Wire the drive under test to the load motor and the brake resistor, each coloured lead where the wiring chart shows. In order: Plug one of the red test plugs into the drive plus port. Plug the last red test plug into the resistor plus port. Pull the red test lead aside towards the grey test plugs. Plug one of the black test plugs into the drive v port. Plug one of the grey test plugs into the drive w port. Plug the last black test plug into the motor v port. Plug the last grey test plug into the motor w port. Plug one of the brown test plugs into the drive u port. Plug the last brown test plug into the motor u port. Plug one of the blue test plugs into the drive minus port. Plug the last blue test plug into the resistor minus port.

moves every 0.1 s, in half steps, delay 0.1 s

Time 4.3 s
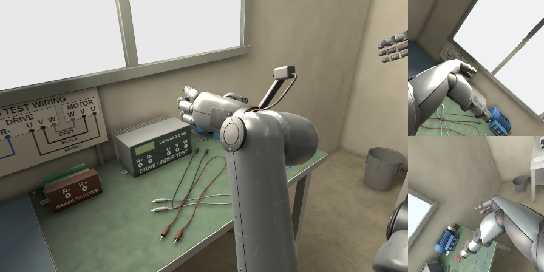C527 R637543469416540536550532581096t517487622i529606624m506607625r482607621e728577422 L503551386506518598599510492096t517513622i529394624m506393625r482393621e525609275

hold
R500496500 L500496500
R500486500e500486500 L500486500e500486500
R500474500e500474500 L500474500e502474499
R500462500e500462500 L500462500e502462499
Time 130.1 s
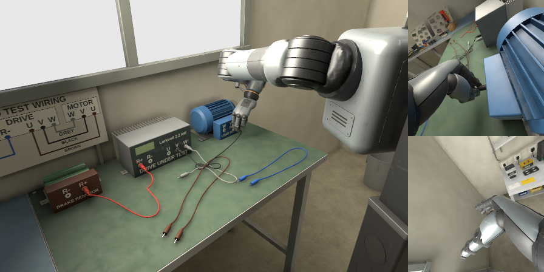C527 R672504510438540568578532554096t517487622i529606623m506607625r482607621e735540431 L532633520489599507552500585000t513458622i524442627m506449624r486457556e520552466

L503500503i498527489
L504500501t506481491i498519493m500509494r500501502
L506500500t504499499i500503498m500495499r500503506
Lt503513501i501491499m500486500r500501506
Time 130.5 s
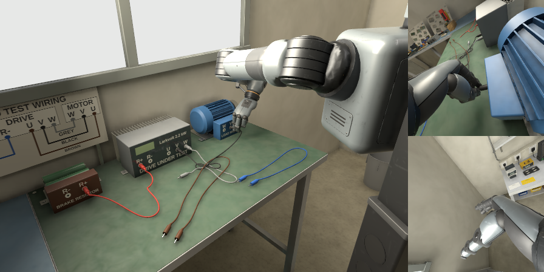C527 R671505511438540567578532553096t517487622i529606623m506607625r482607621e735540431 L533633519489599508552499585000t515459622i524443627m506449624r486458557e519552466

Lt502515501i501490498m500485500r500502507
L504494501t501515502i501489498m500487501r500501505
L502488495t500506501i500495499m500494501r500501504
L500478489i500499500m500499500
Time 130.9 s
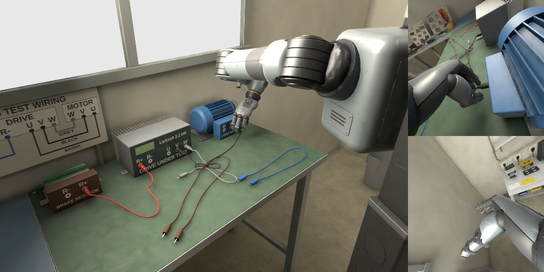C527 R672505511438540567578532553096t517487622i529606623m506607625r482607621e735540431 L534633519489599508553499585025t517474624i525432625m506432624r487460565e519551465

R497498499 L502472482502496499500t500501500i500500501m500499500
L500470466508490499500i500499500m500500499
L493472447513484500500i500499500m500499500
L475478426517472500500
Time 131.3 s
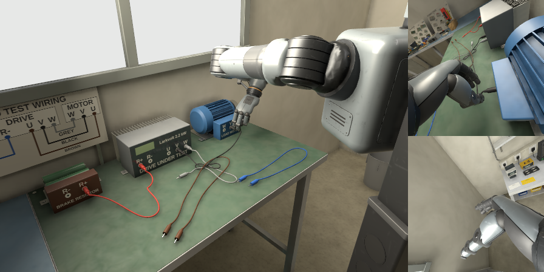C527 R671505511438540567578532553096t517487622i529606623m506607625r482607621e735539431 L534627514488599512549495587027t517475624i525431625m506431624r487460567e510547460

R499500498 L460486413521462499500m500500501
L441492402518452498500i500501500
L426498397516446496500
L416502397509442497500
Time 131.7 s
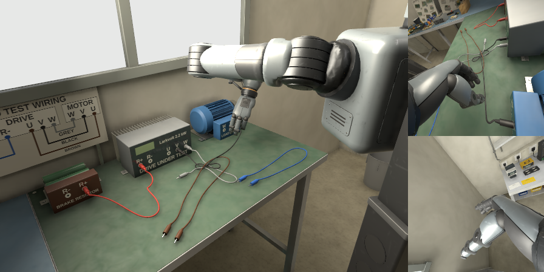C527 R671505511438540567578532554096t517487622i529606623m506607625r482607621e735540431 L524624496484596522521482596027t517475624i525431625m506431625r487460567e492543441

L409506397504438494500
L406508400498438490500
L406512405493440488500
L408514412491444486500
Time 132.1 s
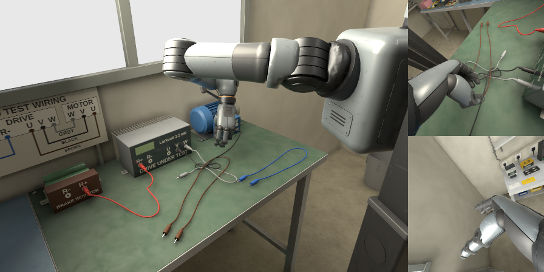C527 R671505511438540567578532554096t517487622i529606623m506607625r482607621e735540431 L504625474480597516476479595027t517475624i525432625m506431625r487460567e483536418

L415518418488450485500
L424522432488458485500
L438524446488466485500
L457520463491478488500
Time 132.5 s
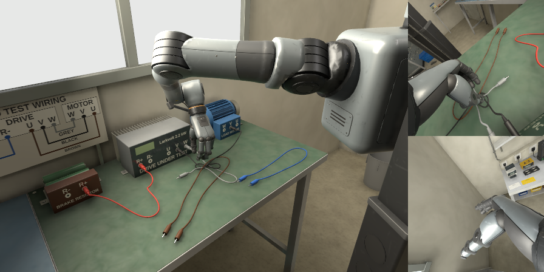C527 R671505511438540567578532554096t517487622i529606623m506607625r482607621e735540431 L487629457487599502443491582027t517475624i525432625m506431625r487460567e482533408

L475516477495488493500
L488508490
hold
hold
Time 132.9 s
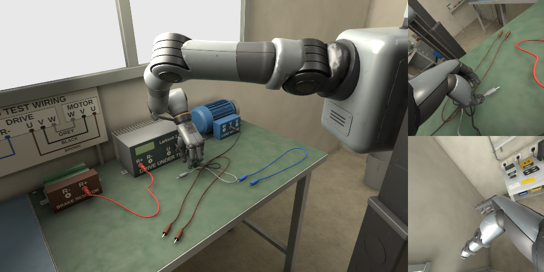C527 R671505511438540567578532554096t517487622i529606623m506607625r482607621e735540431 L482632453492600498436497577027t517475624i525432625m506431625r487460567e482534407

hold
hold
L497504499t500496499i500502499m500502499
L494510496t500491498i500504499m500505498r500500498
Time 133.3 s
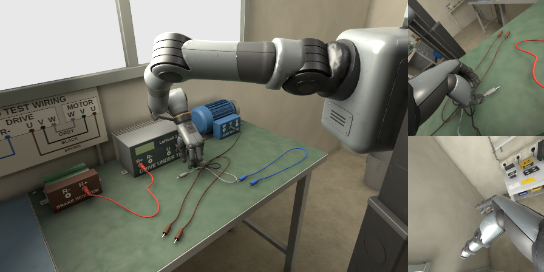C527 R671505511438540567578532553096t517487622i529606623m506607625r482607621e735540431 L481632453492600498437496577024t517473623i525433624m506432625r487460567e482534407

L488518491t500496499i500502499m500502499r500499500
L484524491t500494498i500503499m500503499r500500498
L486530492t500504501i500499501m500499501r500500501
L492532495t500502501i500499501m500501501
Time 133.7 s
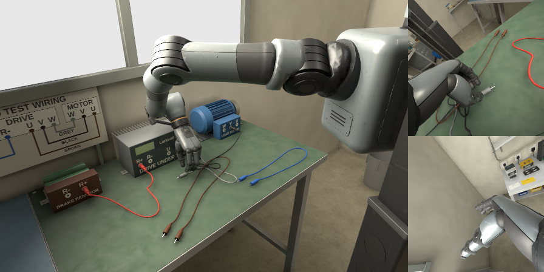C527 R671505511438540567578532554096t517487622i529606623m506607625r482607621e735540431 L479638451492600498436497577018t517469623i525435624m506435624r487460566e481536408

L495532498i500498501m500499501e501512515
L497528499t500495499i500502499m500503499r500500499
L500518500500500500500t500499500i500501500m500501500r500500501
L502514499t500495499i500503500m500503500r500500498
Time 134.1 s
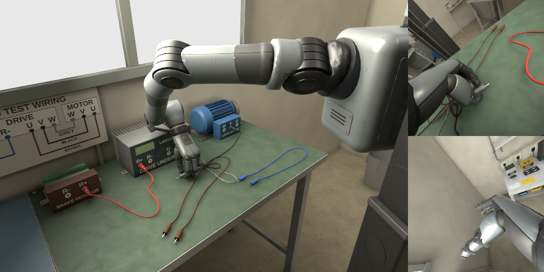C527 R671505511438540567578532554096t517487622i529606623m506607625r482607621e735540431 L478642451492600497437497577015t517468623i525436624m506437623r487460566e482539410

Lt501492498i500504499m500504500r500500497
Lt501488496i500505498m500505499
Lt501490497i500505499m500504499r500500497
Li500505499r500500497
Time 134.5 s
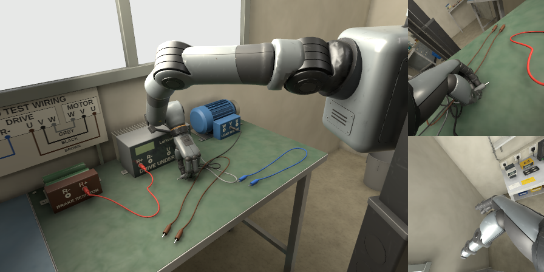C527 R672505511438540567578532554096t517487622i529606623m506607625r482607621e735540431 L479642450492600497436497577007t518463621i525438623m506440622r487460563e482539410

L497506503
L497502503m500504499r500500497
L497494503t500492498i500506499
L501482504501502504500r500499497
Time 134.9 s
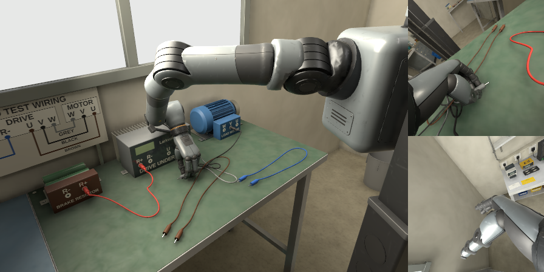C527 R671505511438540567578532554096t517487622i529606623m506607625r482607621e735540431 L478642451492600497437497577006t518463622i525439624m506441623r487460559e482539410

L512466509505510507500m500504499
L525456516506520511500t501493498
L543452531507534514500t501495498i500504499m500503499r500499499
L561454546509548518500t501494498m500503499
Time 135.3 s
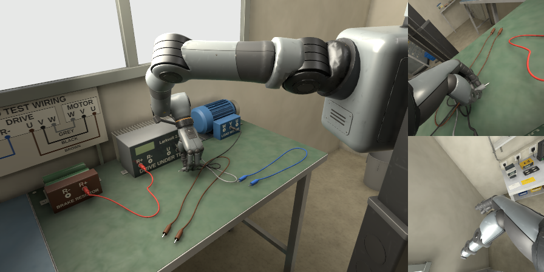C527 R671505511438540567578532553096t517487622i529606623m506607625r482607621e735539431 L483634455485599504449489585006t517463622i525439624m506441623r487459557e482533408

L576462562507560519500r500499499
L586470573504566518500t501492498i500505499m500504499r500499499
L593480579500572517500t501490497
L595488587499576515500t501489496i500506498m500505498
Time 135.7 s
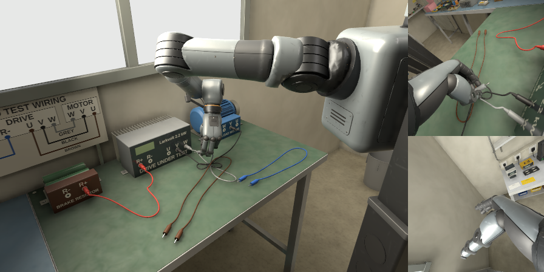C527 R671505511438540567578532553096t517487622i529606623m506607625r482607621e735539431 L501627470477596517497482598006t517463622i525439624m506441624r486457556e483536419

L594494589497576514500
L590498589494574513500i499507498m500506498e545532607
L583504587492568514500e555522605
L574510586493562515500e560520595
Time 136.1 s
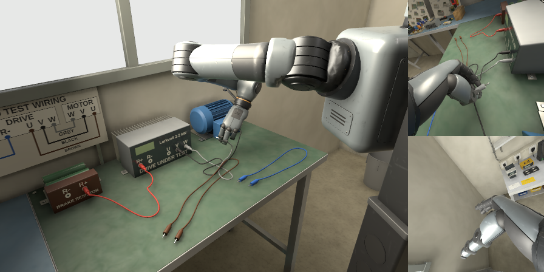C527 R671505511438540567578532553096t517487622i529606623m506607625r482607621e735539431 L522627491480594526555489583006t517463622i525440624m506442624r486457556e492543441

L558516579493552515500e561524580
L539520567494542513500
L521516546496526508500
L510510526498514505500
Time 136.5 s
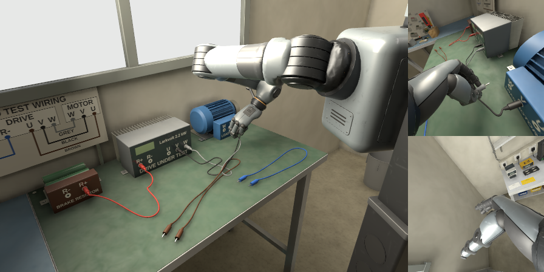C527 R671505511438540567578532553096t517487622i529606623m506607625r482607621e735539431 L530630504479594527575498566006t517463622i525440624m506442624r486457556e503547454

L502506512t502491498i500505499m500505498
L500504506501502502500t501493498i500504499m500504498
hold
hold
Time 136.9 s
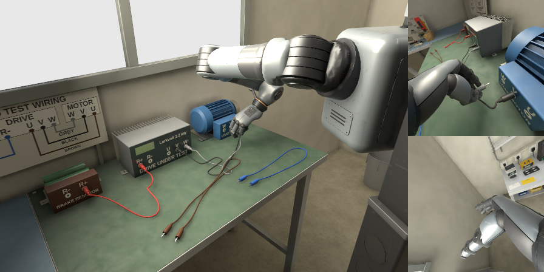C527 R671505511438540567578532554096t517487622i529606623m506607625r482607621e735540431 L530631505478594527577499564006t517464623i525440625m506442624r486457556e505547456

hold
hold
L499500503499500496500
L496500506494500494500
L491502510488498490500
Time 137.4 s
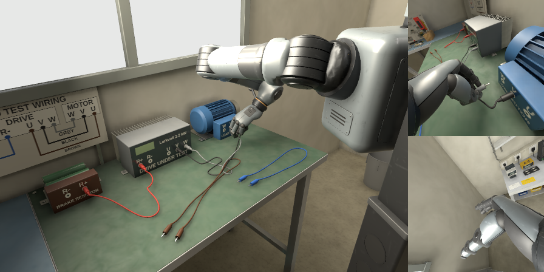C527 R671505511438540567578532554096t517487622i529606623m506607625r482607621e735540431 L530631506480595526577499564006t517464623i525440625m506442624r486457556e505547456

L490504514484498485500
L489506517484498485500
L487506517484498487500
L485502518487498488500
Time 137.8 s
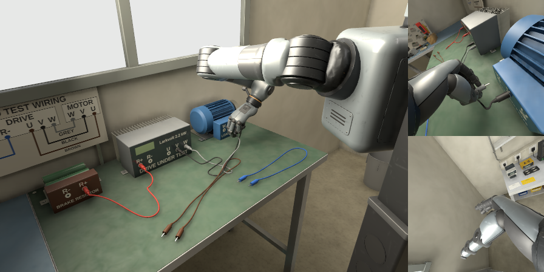C527 R671505511438540567578532554096t517487622i529606623m506607625r482607621e735540431 L528632508490599514575499566006t517464623i525440625m506442624r486457556e505548456

L485500516490498491500
L487500516
L488500515497500499500
L488498515
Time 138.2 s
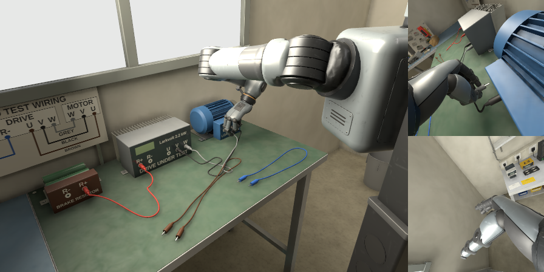C527 R671505511438540567578532554096t517487622i529606623m506607625r482607621e735540431 L525633512494599508575499567006t517464623i525440625m506442624r486457556e507549457

L490498512
L493500509
L496500506
hold
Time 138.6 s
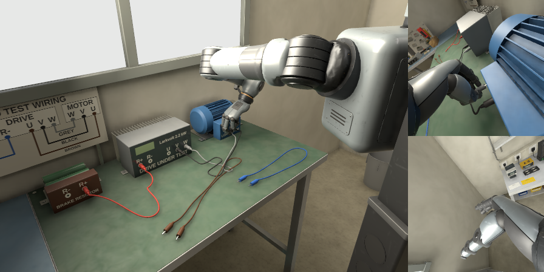C527 R671505511438540567578532554096t517487622i529606623m506607625r482607621e735540431 L523632514494599508575499566006t517464623i525440625m506442623r486457556e507549458

Lt502490497i500506498m500505498
Lt502489497
Lt502487496i499507497m500506497
hold
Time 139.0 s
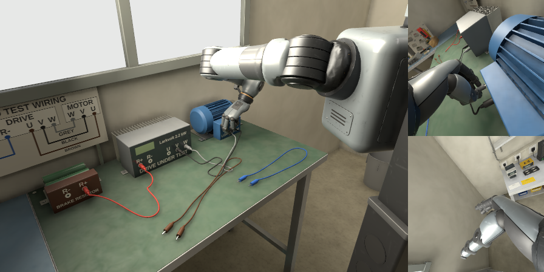C527 R671505511438540567578532554096t517487622i529606623m506607625r482607621e735540431 L523632514494599508575499566005t517463623i525440624m506442623r486457556e507549458

hold
L497500503t503480492i499511497m500510496r500500501
L498500505t504474488i499514495m500513494
L497500510t504474488
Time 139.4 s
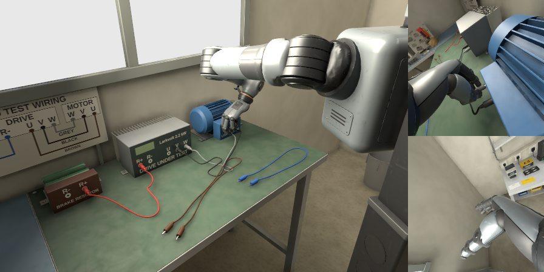C527 R671505511438540567578532554096t517487622i529606623m506607625r482607621e735540431 L523632514494599508575499566004t517462622i525441624m506443623r486457557e507549458

L496500512t504474488i499515494m500513493
L493500515502500499500
L489500517503500497500m500514493r500500499
L487500517508500493500
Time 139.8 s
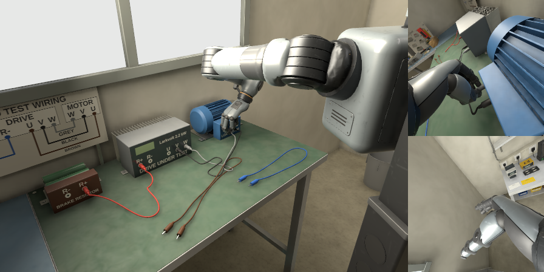C527 R671505510438540567578532554096t517487622i529606623m506607625r482607621e735540431 L523632515495600508575498567003t517461622i525440624m506443624r486457557e508549458

L487502516513500489500
L488502513516502486500
L490502512516502486500t504475488m500513493
L492502514508500493500
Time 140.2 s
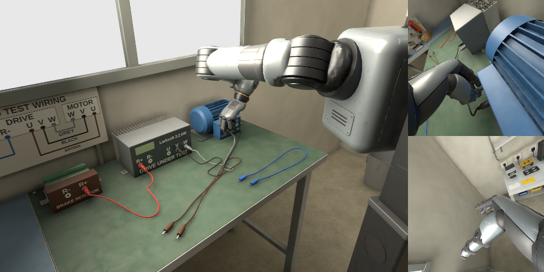C527 R671504510438540567578532554096t517487622i529606623m506607625r482607621e735540431 L522632515505598517574485566003t516461622i525441624m506442624r486457556e503548453

L495502515501500502500
L496502518493500511500
L496502518488500515500
L496502518490500514500
